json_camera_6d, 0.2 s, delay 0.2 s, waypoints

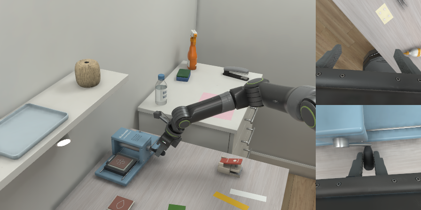R 8 188 1484, -39 69 61, 45 -44 78, 21. L 97 602 596, 0 86 50, -36 -47 81, 110. Camera 955, 0 -86 -50
{"right": {"position": [0.008, 0.188, 1.484], "rotation": [-0.804, -0.579, 0.134, 0.446, -0.439, 0.780], "gripper": 0.021}, "left": {"position": [0.097, 0.602, 0.596], "rotation": [-0.933, 0.179, -0.312, -0.360, -0.469, 0.807], "gripper": 0.110}}

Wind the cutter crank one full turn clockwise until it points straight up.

{"right": {"position": [-0.008, 0.228, 1.468], "rotation": [-0.806, -0.575, 0.139, 0.450, -0.444, 0.775], "gripper": 0.018}, "left": {"position": [0.096, 0.601, 0.598], "rotation": [-0.933, 0.178, -0.312, -0.359, -0.469, 0.807], "gripper": 0.110}}
